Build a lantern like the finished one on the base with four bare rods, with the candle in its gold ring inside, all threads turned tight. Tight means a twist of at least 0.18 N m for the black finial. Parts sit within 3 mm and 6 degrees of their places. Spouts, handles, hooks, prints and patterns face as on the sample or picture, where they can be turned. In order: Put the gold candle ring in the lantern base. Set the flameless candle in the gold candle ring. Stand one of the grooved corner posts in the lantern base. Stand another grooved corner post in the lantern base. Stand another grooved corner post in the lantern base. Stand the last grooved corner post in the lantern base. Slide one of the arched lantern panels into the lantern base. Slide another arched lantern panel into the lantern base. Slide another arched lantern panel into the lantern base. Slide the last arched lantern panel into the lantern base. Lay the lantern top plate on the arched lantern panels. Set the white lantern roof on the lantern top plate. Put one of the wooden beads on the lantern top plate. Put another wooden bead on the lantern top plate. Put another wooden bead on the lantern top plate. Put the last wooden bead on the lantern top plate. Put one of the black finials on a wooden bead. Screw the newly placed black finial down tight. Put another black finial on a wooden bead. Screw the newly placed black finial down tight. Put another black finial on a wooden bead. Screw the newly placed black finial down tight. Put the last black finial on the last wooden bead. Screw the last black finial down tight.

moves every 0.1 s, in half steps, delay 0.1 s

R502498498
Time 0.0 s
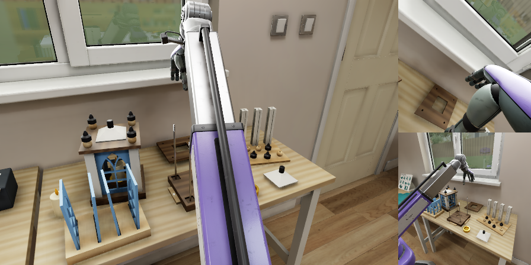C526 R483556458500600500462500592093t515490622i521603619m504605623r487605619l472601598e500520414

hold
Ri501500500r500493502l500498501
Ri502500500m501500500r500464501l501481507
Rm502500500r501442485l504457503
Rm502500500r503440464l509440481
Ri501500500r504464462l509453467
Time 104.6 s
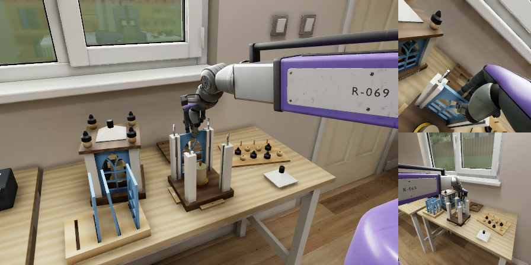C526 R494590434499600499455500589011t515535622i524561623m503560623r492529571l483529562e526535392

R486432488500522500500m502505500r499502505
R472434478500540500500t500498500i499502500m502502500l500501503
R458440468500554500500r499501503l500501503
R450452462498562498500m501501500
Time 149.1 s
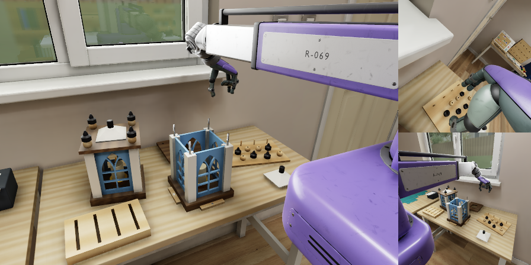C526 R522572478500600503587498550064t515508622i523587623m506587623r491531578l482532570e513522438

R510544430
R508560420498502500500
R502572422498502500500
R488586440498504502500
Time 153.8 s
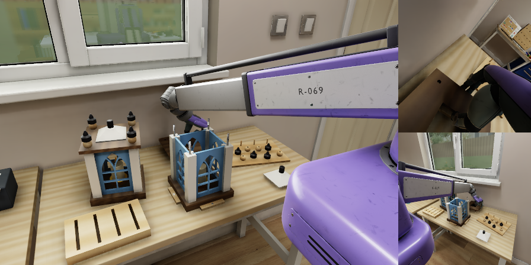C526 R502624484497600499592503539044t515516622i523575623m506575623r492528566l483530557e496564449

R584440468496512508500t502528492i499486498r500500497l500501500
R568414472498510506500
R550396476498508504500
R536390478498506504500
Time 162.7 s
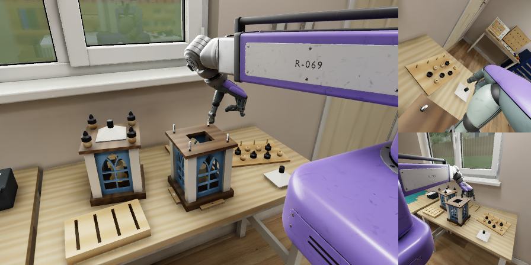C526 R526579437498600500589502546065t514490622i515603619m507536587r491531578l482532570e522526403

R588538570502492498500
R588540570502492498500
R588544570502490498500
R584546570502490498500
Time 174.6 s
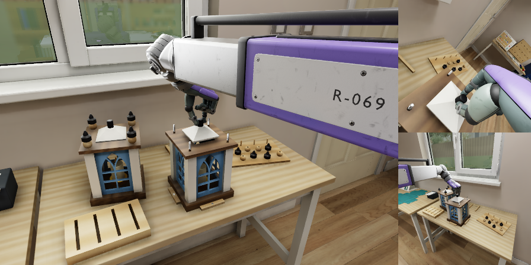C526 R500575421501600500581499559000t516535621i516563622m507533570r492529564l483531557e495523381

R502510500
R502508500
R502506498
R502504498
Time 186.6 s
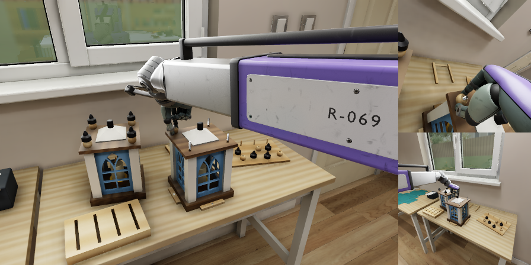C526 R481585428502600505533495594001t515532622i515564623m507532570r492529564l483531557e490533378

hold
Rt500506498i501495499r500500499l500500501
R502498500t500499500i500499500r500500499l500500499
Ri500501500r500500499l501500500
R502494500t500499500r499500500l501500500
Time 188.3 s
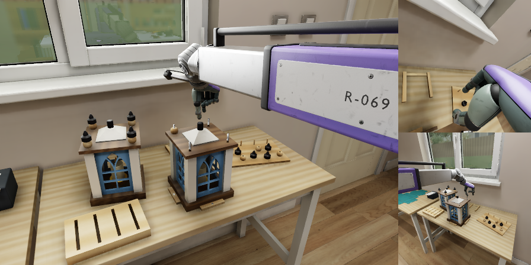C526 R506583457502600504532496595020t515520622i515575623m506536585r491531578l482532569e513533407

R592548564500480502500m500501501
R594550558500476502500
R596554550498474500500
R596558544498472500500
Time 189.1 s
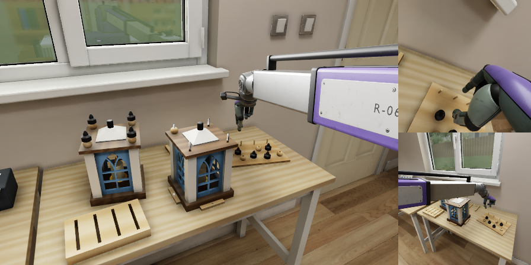C526 R543606478500600502499498600020t515520622i515575623m506537587r491532578l482532570e554552425

R588570514498478500500
R578570510498480500500
R554560506500486500500
R532546502500492500500
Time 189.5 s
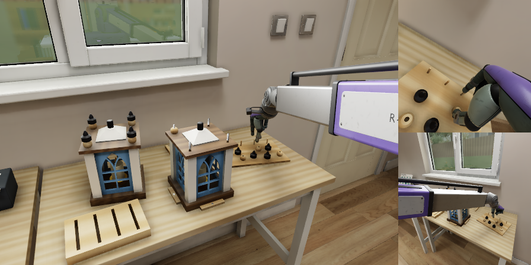C526 R558619480500600500485500599020t515520622i515575623m506537587r491532578l482532570e567562429

R512524500
R504508500500498500500
hold
hold
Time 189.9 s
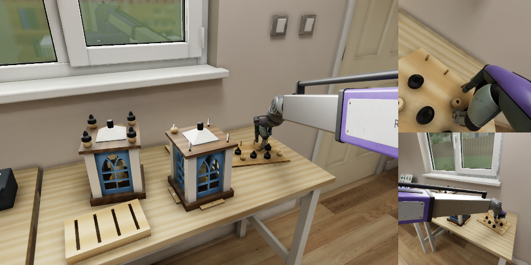C526 R562626481500600500482500598020t515520622i515575623m506537587r491532578l482532570e572567430

hold
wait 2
R498496496
hold
R498498498
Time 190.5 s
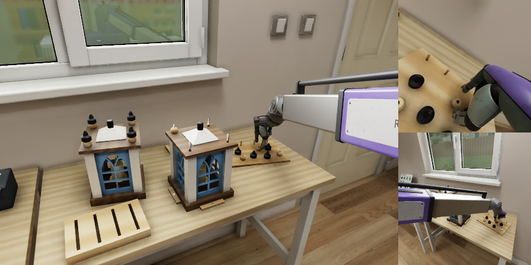C526 R562625481500600500481500598020t515520622i515575623m506537587r491532578l482532570e572567430

hold
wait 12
R500500498i500498500
R502512498t500504500i500490499
R502524498t500505500i500489499
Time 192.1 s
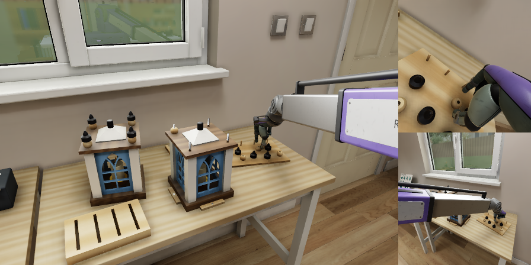C526 R562626481500600500481500598020t515520622i515574623m506537587r491532578l482532570e572567430

R502526498
R500518498t500504500
R500508498t500504500i500498500
Rt500504500i500498500
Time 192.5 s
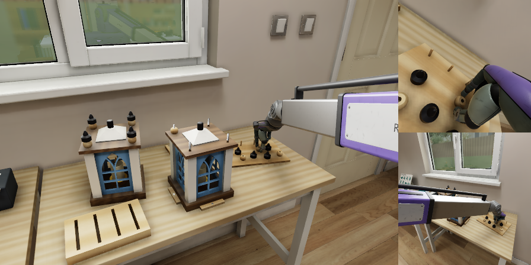C526 R562631481500600500481500598009t515526622i516564622m506537587r491532578l482532570e572572430

Rt500501500i500501500
Rt501504499i501496500m500499499r500499498l501500499
Rm500498496r500499496l501499496
Rt501506499i501494499
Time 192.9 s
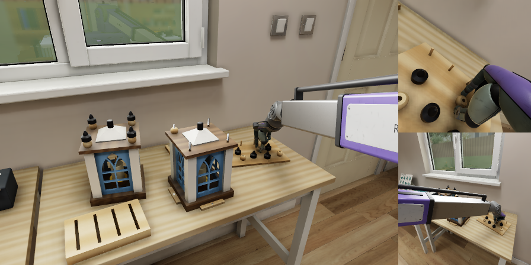C526 R562631481500600500481500598007t515527622i516563622m506536586r491531577l482532569e572572430

Rt500507499m500498496r500499496l501499496
Ri500494499m500498496r500499496l501500497
Rm500498496r500499496l501500497
R502490500t501508498m500499496r500499496l501500497
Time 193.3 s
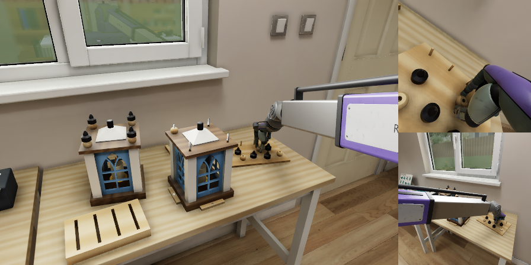C526 R562631481500600500481500598005t515528622i516562622m506533581r492530573l483531564e572572430

R502474500i501494499m500500497r500499496
R494456494500498500500m500500497r500500496
R482438486500492500500m500500497l501500499
R466428474500484500500m500500497r500500497
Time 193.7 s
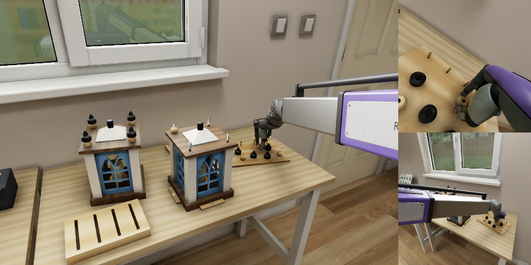C526 R561625480500600500480500598005t515528622i516562622m506533576r492529569l483531561e571566429

R450422462500476500500r500500497
R438420452500470500500
R430420448502466500500t501510497i501492498m500500499r500500497l501500499
R428422446502464500500t501511497i501491498m500500498r500500496
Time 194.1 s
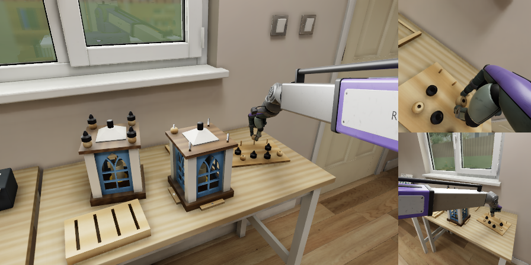C526 R551610473500600500464500593005t515528622i516562622m506533574r492529567l483531560e565552423

R430426446500464500500t501512496i501489497m500500497l501500498
R428428446500464500500t502513496i502488497
R426428446500468500500t501510497i502491497m500499498l500500499
R424428444500474502500t500506499i501495498r499500498
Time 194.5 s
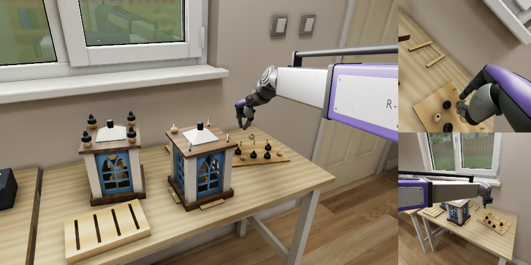C526 R537596463501600501443499582000t516539619i517552620m506533571r492529565l483531557e557540416

R428432446498482502500t499494503i499503501m500504516r499502513l499502514
R452454462t499497503m500504516
Rt499500502i499502501
Rt500504501i500498500
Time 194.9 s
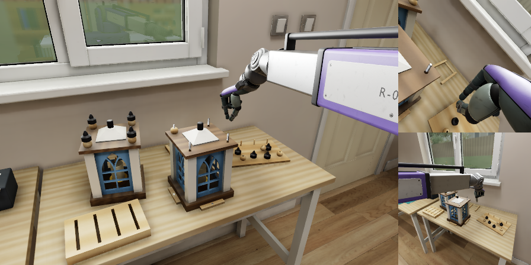C526 R525585454500600501435500576000t515536622i517554621m507536585r492531577l482532569e550532410

Rt500505500
R502498498500500500500t500505500
Rt500504498i500497499r500500499l501500500
Rt500506498i501495499m500498497r500499496l501499497
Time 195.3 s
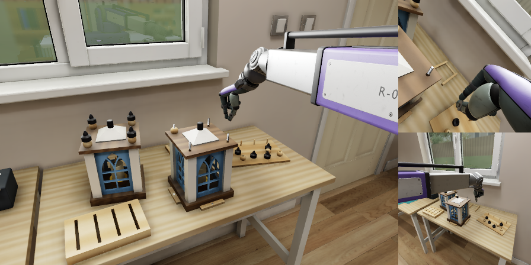C526 R525585454500600501435500576000t515539623i517553620m506537587r491531578l482532570e550532410

Rm500498496l501499496
Rm500498496r500499496l501499496
Rt500506498m500498496r500499496l501500497
Rt500507498m500498496r500499496l501500498
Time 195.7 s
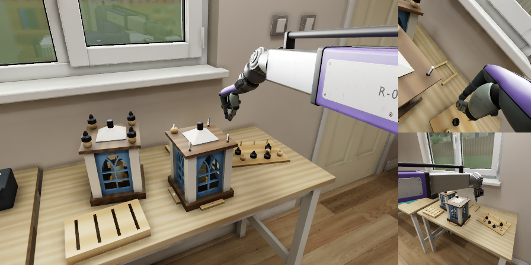C526 R525585454500600501435500576000t515540622i518551620m506536584r492530574l482531566e550532410

Rm500498496
Rm500498496r500500497
Rt500506498r500500498
Rr500500499
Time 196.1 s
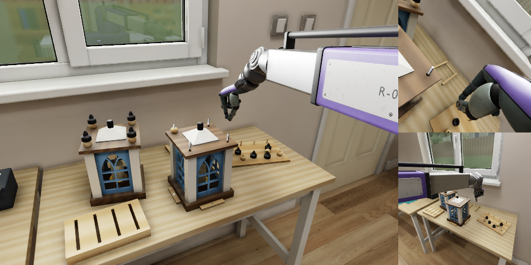C526 R525585454500600501435500576000t515540622i518551620m506535581r492530571l483531564e550532410

hold
hold
Rm500500499
Rl501500501
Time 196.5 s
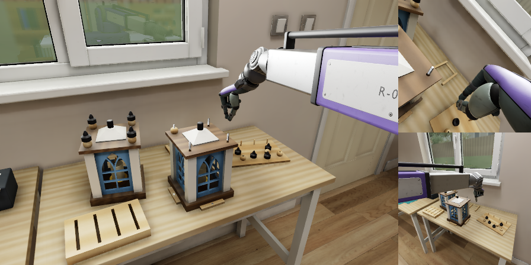C526 R525585454500600501435500576000t515540622i517551620m506535581r492530572l483531564e550532410

Ri500498499
Rt500505498
hold
Rt500506498i501497499
Rm501499498 B500498500
Rr500500498 B501488500
Rt500505498l501500500 B502472500
Rm500499498 B502459500
B502457500
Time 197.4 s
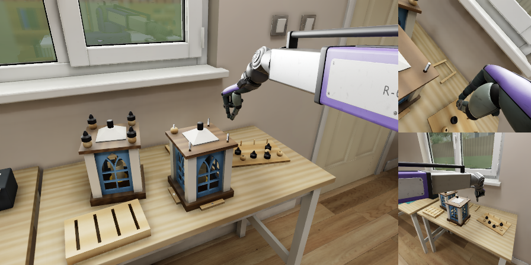C526 R531585457501600501435500576000t515540622i518552620m507535580r492530571l483531564e560532415

B502464500
B501479500
hold
hold
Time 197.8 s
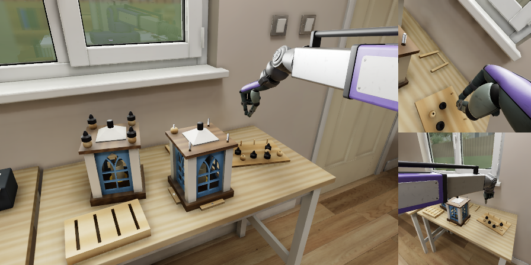C526 R544585463500600500435500576000t515540622i518552620m507535580r492530571l483531563e569532419

hold
R502498500
Ri500497498
hold
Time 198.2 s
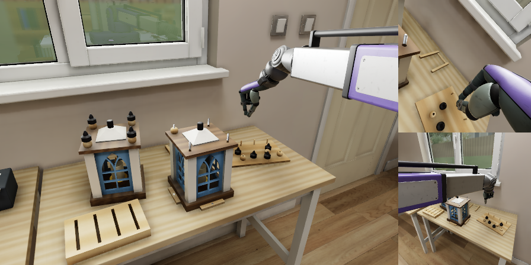C526 R543585462500600501435500576000t515540622i518552620m507535580r492530571l483531563e568532419

Ri500497499
Ri501497499
Ri501497499
Rt499500500i499506502m500502507r499502507l499502507
Rt500502500i499508502
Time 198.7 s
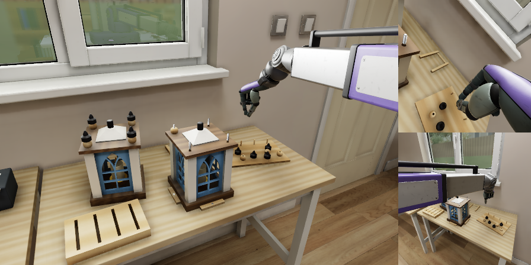C526 R543585462500600501435500576000t515541622i518552620m507535580r492530571l483531564e568532419

R502500500t500494500i499507502m500501506r499501504
R508508504500498500500t499491500i499506501r500500501
R518522508498494500500t499489500i499507501
R532542516496490502500t499489500i498509501
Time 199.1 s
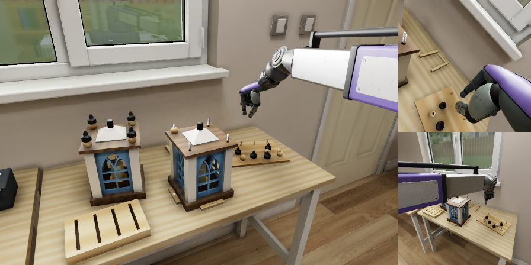C526 R544587463500600500433500575002t515532622i516563622m506536587r491531578l482533570e570534420

R544562522494486502500t500489500i499510501
R554574526492484502500t500491500i499508500
R560582528492482504500t501495500
R564584528492482506500
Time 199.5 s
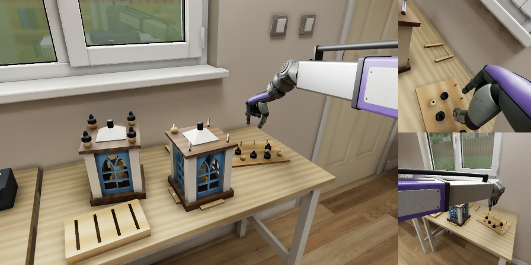C526 R554601468499600495426502567018t515521622i515573623m506536587r491531578l482533570e580545430

R566586524494484506500
R562578520496486506500
R556572518498486506500
R546556514498488504500
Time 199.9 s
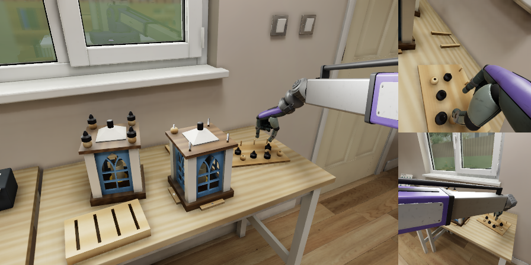C526 R566618473495600492419501559019t515521622i515574623m507536587r491531578l482533570e593561439

R532538508500492504500
R516520504500496502500
hold
hold
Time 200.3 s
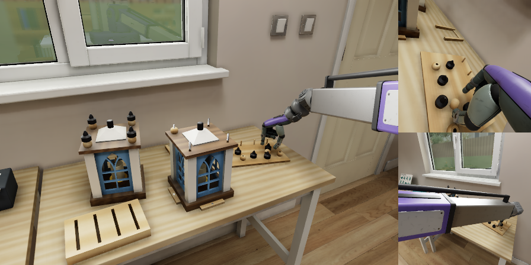C526 R570623474494599491417500555019t515521622i515574623m507536587r491531578l482533570e598566443

R502496498
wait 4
R500498498
hold
hold
hold
R500506498
R500516496
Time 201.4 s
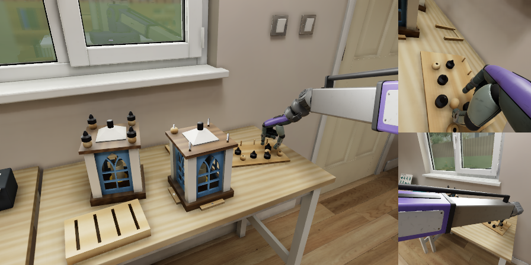C526 R570623474494599491417500555019t515521622i515574623m507536587r491531578l482533570e598566442

R498524496
R498524496
R498524498
R500520498
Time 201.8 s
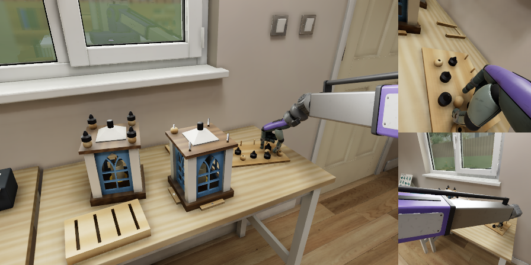C526 R570628474494599491417500555019t515521622i515574623m507536587r491531578l482533570e598570442

R500512498
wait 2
R500498498
hold
Rt500504500i501491499
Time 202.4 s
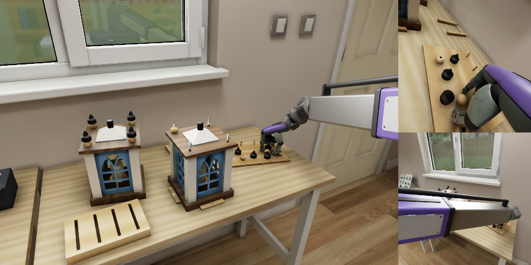C526 R570631474494599491417500555019t515521622i515574623m507536587r491531578l482533570e597573442

Rt500506500i501489499
Ri501492499
Rt500505500i500498500
Rt500504500
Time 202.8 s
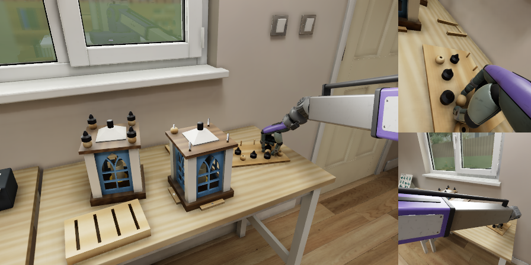C526 R570631474494599491417500555008t515527622i516564622m507536587r491531578l482533570e597573442

Rt500505500
Rt499505500i500497500
Rt500501500i500499500
Rt501505498i501494499m500500499r500500499l501500500
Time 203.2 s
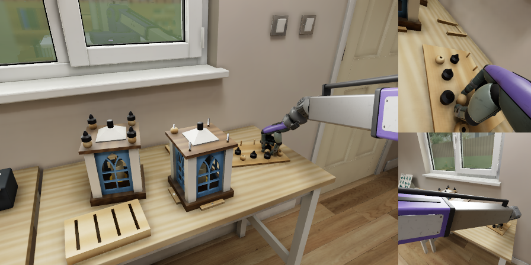C526 R570631474494599491417500555006t515530623i515565623m507536587r491531578l482533570e597573442

Rt501511496i501489498m500499496r500499496l501499497
Rt501514495i502486497m500498496l501499496
Rm500498496r500499496l502499496
Rt501515495i502486496m500498496r500499496l502500496
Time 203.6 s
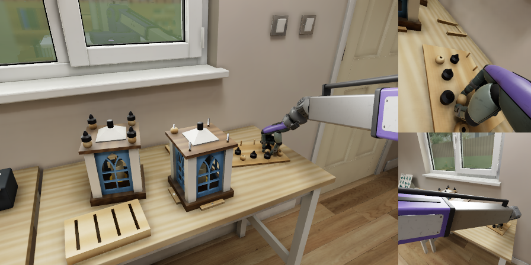C526 R570631474494599491417500555003t515530622i516562622m507534583r492530575l483532566e597573442

Ri502487497m500498496r500499496l501500496
Rm500499496r500499496l501499496
Rm500499496r500499496l500499496
Rm500499496r500499496l500500496
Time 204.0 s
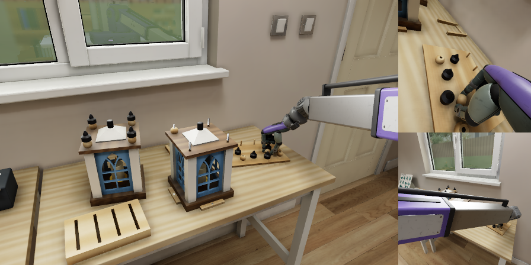C526 R570631474494599491417500555002t515531622i516563622m507533578r492529570l484531561e597573442

Rm500499496r500499496l501499501
Rl501500502
hold
Rl501500502
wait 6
R500480498
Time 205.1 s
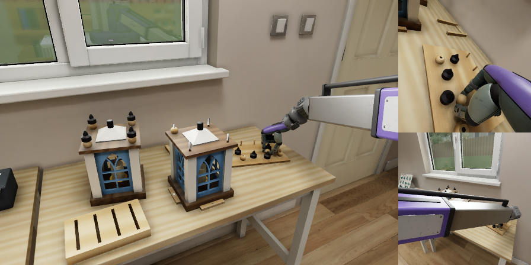C526 R570631474494599491417500555002t515531622i516563622m507532574r492528569l484530560e597573442

R500464498
R496448496500500498500
R490442490500500494500
R472436476496500486500
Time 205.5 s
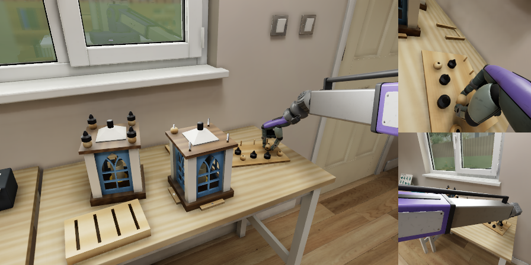C526 R569622473496599491417501555002t515531622i516563622m507532574r492528569l484530560e596565441

R452428460494502476500
R436424444494504468500
R430422436496506462500
R428424430500508460500
